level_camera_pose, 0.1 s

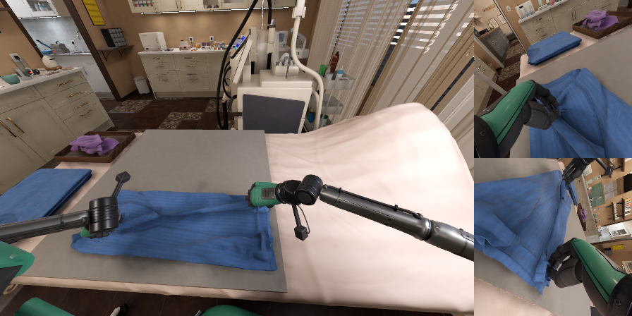R 66 500 325, 0 91 42, -100 -4 8, 3, tips 16 42 121, 21 61 124, 4 60 124, -13 58 122, -28 59 109. L -410 489 261, -3 95 30, 100 5 -6, 1, tips 16 -41 122, 21 -57 125, 4 -57 124, -13 -53 122, -28 -55 109. Base. Head 15 35. Camera 1325, -2 65 76, 100 3 0
R516625331500591542400496508003t500500500i500500500m500500500r500500500l500500500 L398622315497595530600505494001t500500500i500500500m500500500r500500500l500500500 B500500500 E500500

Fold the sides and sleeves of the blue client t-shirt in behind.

R516625332500590543400496508000t501505498i500495498m500499499 L398622315497595530600505494000t501493497i500505498m500502499
